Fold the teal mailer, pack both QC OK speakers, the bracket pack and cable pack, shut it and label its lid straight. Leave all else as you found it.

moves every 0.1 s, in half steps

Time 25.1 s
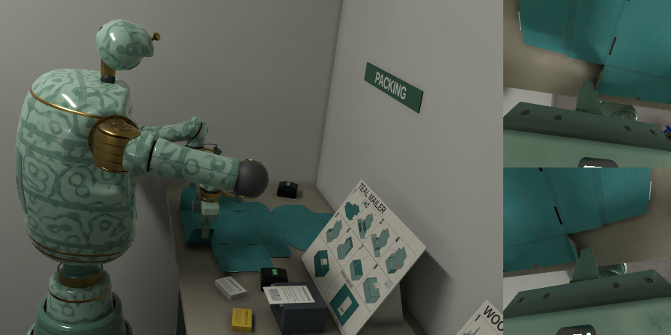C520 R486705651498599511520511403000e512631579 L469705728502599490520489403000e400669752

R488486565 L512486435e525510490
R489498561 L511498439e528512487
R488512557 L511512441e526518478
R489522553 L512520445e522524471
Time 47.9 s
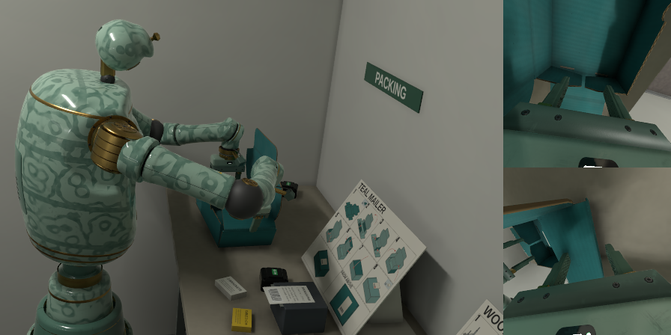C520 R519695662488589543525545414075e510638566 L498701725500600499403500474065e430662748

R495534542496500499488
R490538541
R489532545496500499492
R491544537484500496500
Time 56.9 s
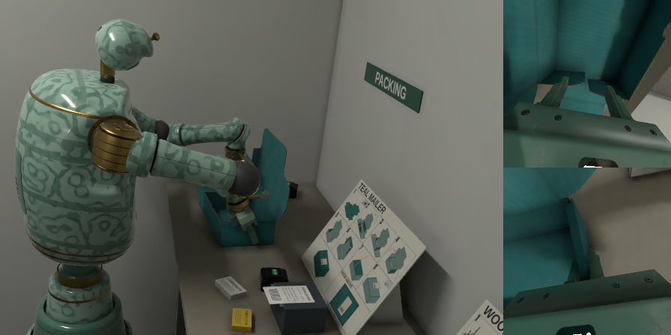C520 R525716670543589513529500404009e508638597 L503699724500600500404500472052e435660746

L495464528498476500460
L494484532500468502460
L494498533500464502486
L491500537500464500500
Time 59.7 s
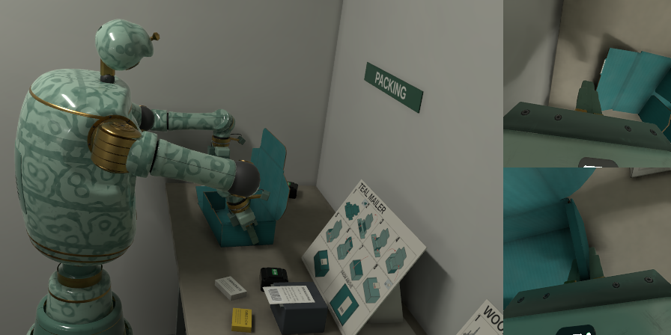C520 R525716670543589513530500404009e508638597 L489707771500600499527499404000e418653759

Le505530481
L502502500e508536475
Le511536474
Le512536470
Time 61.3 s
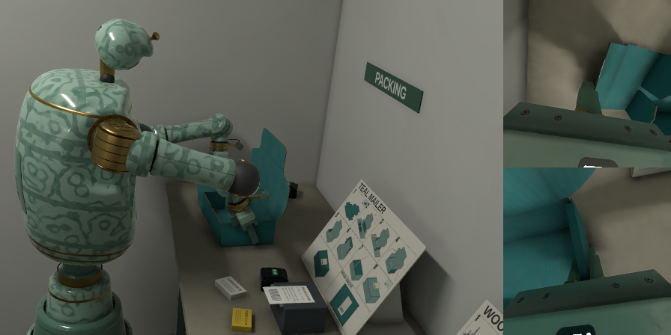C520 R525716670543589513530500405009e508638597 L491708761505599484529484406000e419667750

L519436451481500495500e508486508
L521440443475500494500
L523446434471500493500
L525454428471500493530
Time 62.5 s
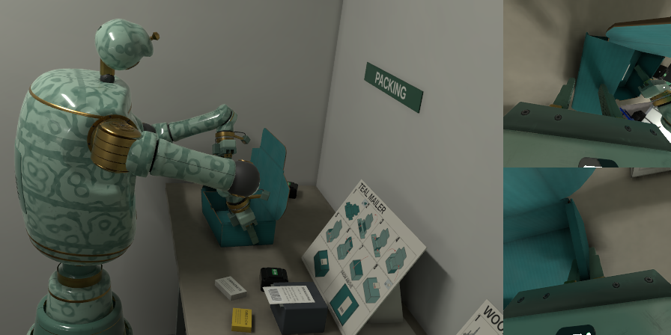C520 R525716670543589514530500405009e508638597 L498694735513589457526455415060e422666749

L515532456504500501533
L514538460
L508528475
L504512493501502502500
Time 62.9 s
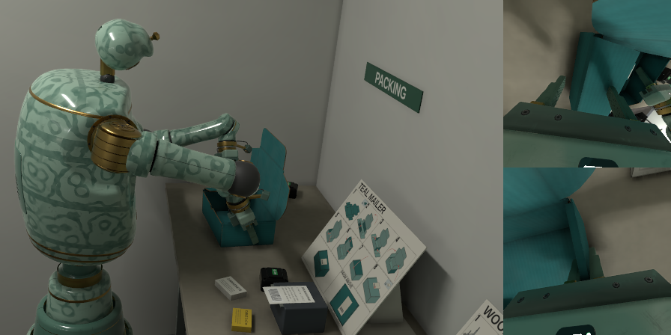C520 R525716670543589514530500405009e508638597 L501699728513590457526455414078e424670744

hold
hold
L505504489500500500476
L508506477e506512485
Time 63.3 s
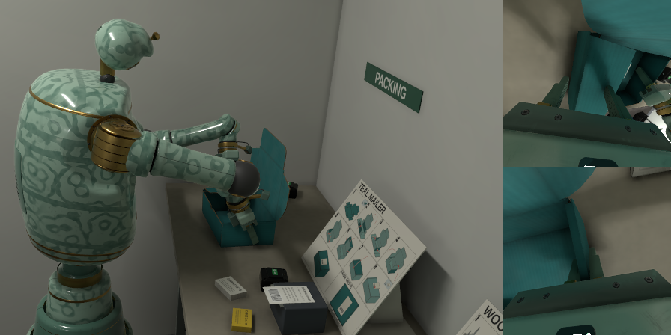C520 R525716670543589514530500405009e508638597 L501700726513590457526456414054e425670744

L509514473
L508520477504500501500
L504520484515500506500
L502522492529500509496
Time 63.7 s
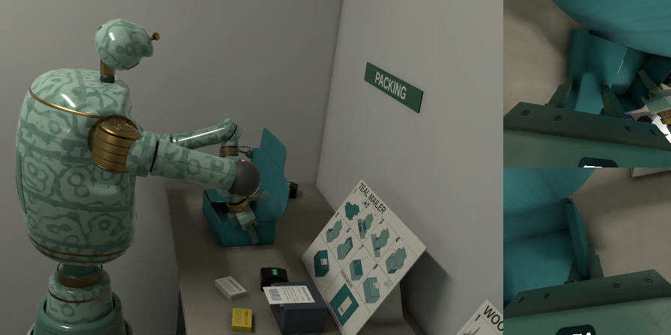C520 R525716670543589514530500405009e508638597 L502703722511593465527463411051e426672741

L502522499536500503500
L503524497536498497497
L506524500535496490500e493522480
L512528501534496488500
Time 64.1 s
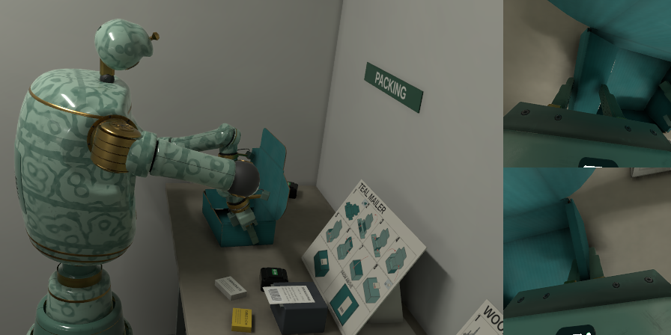C520 R525716670543589514530500405009e508638597 L503707723515599492528488405047e427673739

L516530502533498486500
L517530504533500486500
L514530510531502483500
L513532514530502479500
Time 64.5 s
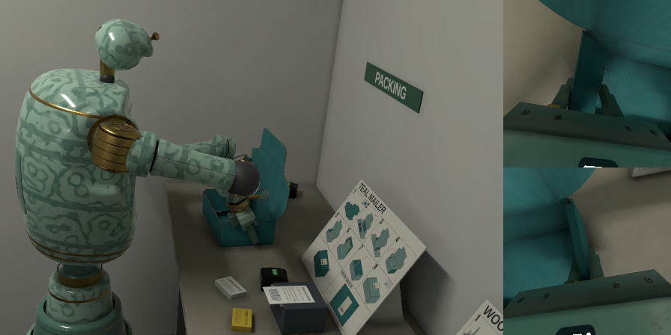C520 R525716670543589513530500404009e508638597 L506712724526595516528508404048e425678735

L513528514527504474500
L513522514523506473460
L511514515513504481460
L506510516505502489490
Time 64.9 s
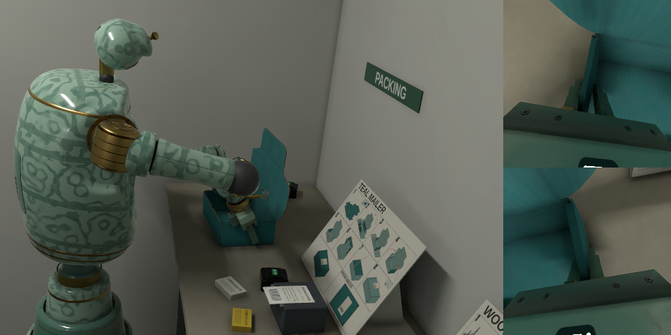C520 R525716670543589513529500404009e508638597 L507715728541587526527516405034e418679737

L506512501495500495490
L504504509491498496490
L502504509487498495467
L502506499485500492500
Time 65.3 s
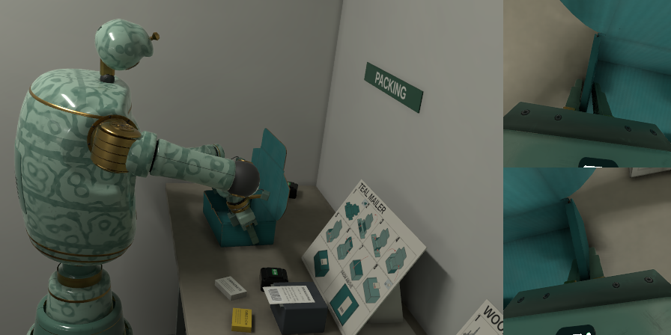C520 R525716670543589513529500404009e508638597 L507714729543588520529508405013e416679739

L504504501485500494500
L505506497491500494500
L504506499499498498500
hold
hold
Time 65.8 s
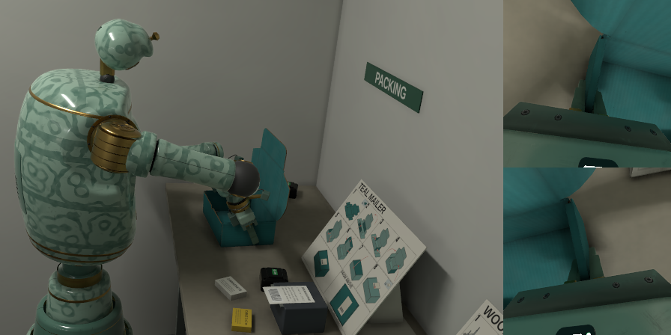C520 R525716670543589513529500404009e508638597 L507714729545588514528500404008e413678740

L501504504504498499500
L499504510508500500510
L499504510508500500503
hold
L500506506504498499500
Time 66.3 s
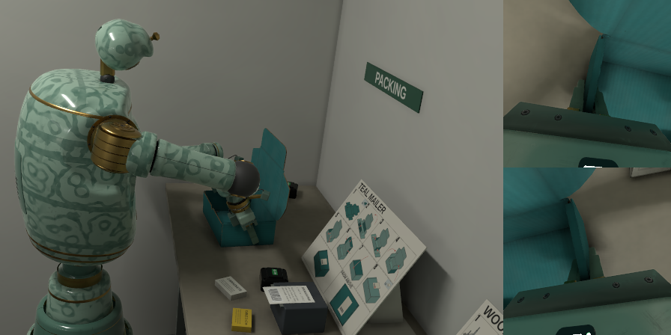C520 R525716670543589513529500404009e508638597 L507715729545588516528503404012e413678740

L500506506
L500512506
L500520506
L500526508
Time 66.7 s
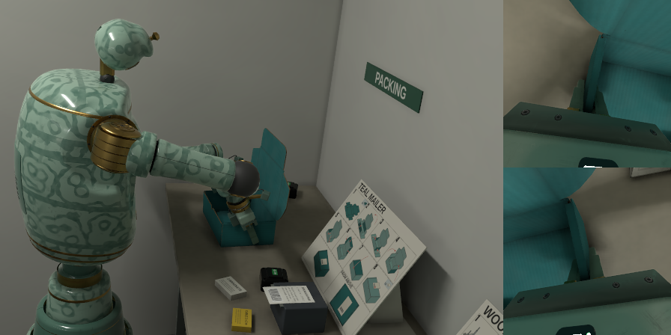C520 R525716670543589513529500404009e508638597 L507715729546587516528503404012e413678740

L498530508
L500534508
L500538508
L500538508
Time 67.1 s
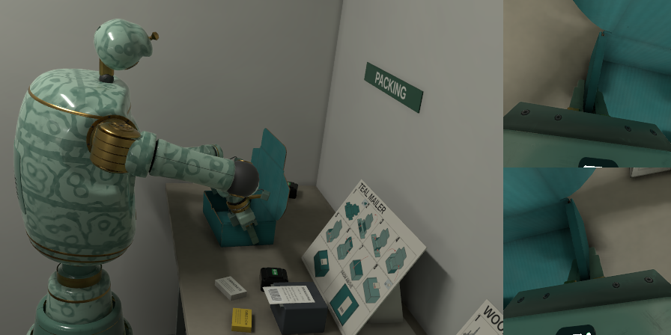C520 R525716670543589513529500404009e508638597 L507716729545588516528503404012e414678740

L500538508
hold
hold
hold
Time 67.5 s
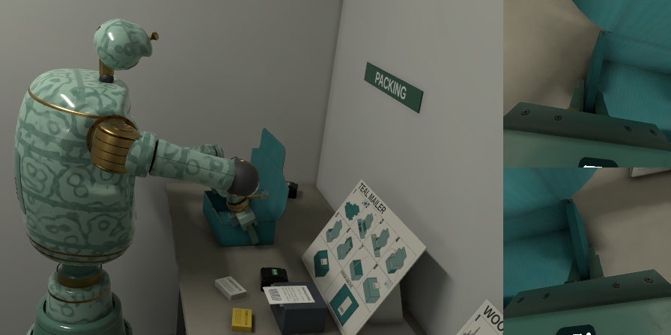C520 R525716670543589513529500404009e508638597 L507716729544588516528504404012e414678740

hold
R503512503 L503524503498498493496
R501508502 L504514499494498492500
L504512501
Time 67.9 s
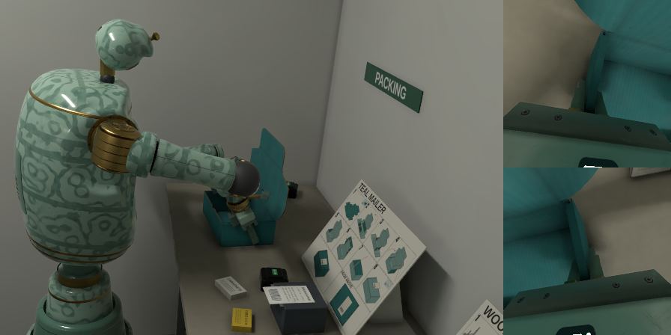C520 R525716670543589513529500404009e508638597 L507716729544589514529501404010e414678740

R501506504 L504510501500500492497
R501498504 L504502501
R501490504 L504494501
R501488504 L504492501
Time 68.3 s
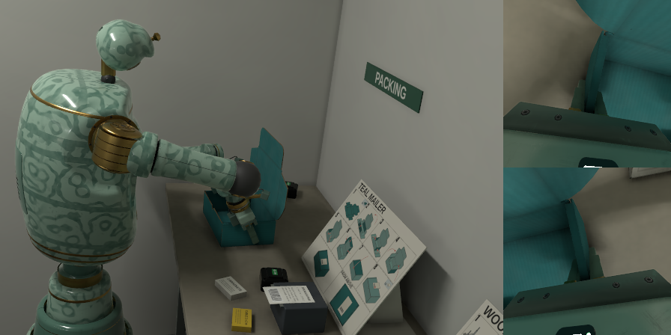C520 R525716670544589513529500404009e509638597 L507716729545588513529500404009e413678740

hold
hold
R500498502
R500498502 B500500499
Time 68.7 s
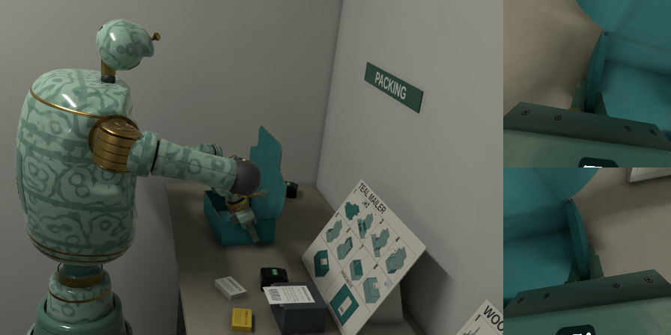C520 R525715670546588514529500404009e509637597 L507715729546588514529500404009e412678740

B503503490
B507507475
B511512457
B514515444
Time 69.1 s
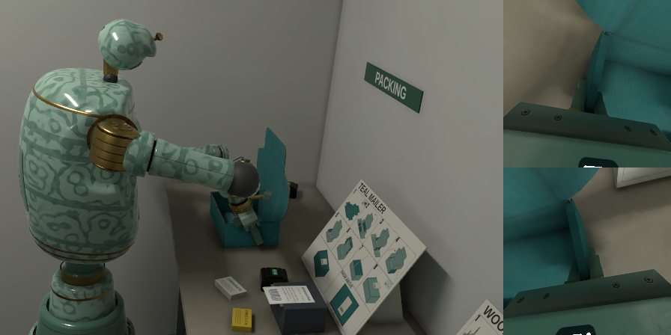C520 R529714665547587510522500402009e507637592 L516715724548587510522499402009e422678743

B517517437
B517517436
B516516441
B513513451
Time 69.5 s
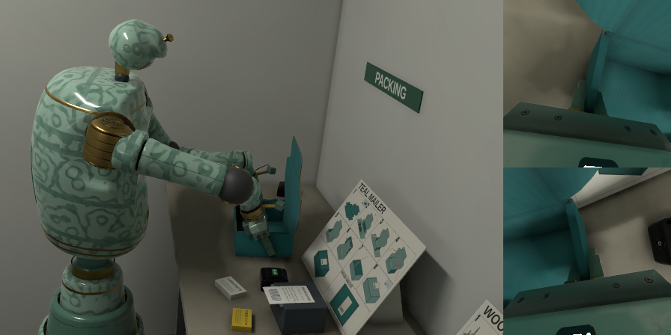C520 R538715649548588501503500400009e503637582 L536715710548587501504500400009e447678745

B509509465
B504504483
hold
hold
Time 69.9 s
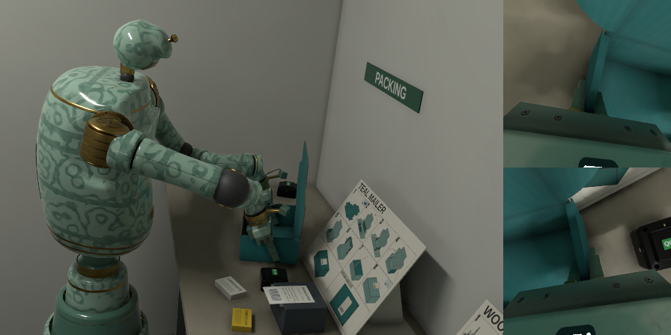C520 R541715643548588498497500400009e501637578 L543715704548587498497500400009e456678745

hold
hold
R500506500500500500500 L500504500
R498510500500500500525 L498506500500500500525
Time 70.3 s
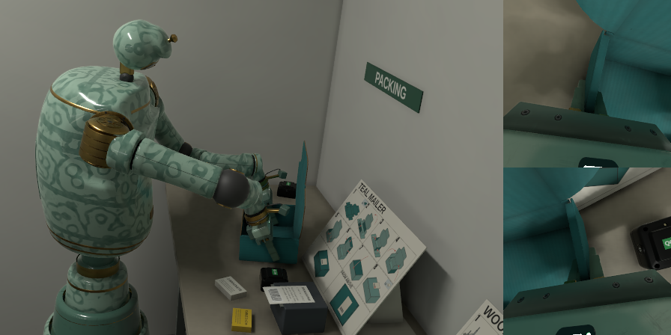C520 R541715643548588498497499400009e501638579 L542715704548587498497499400009e456678745

R498510500 L498508500
hold
L500506500
R498500498 L498498500
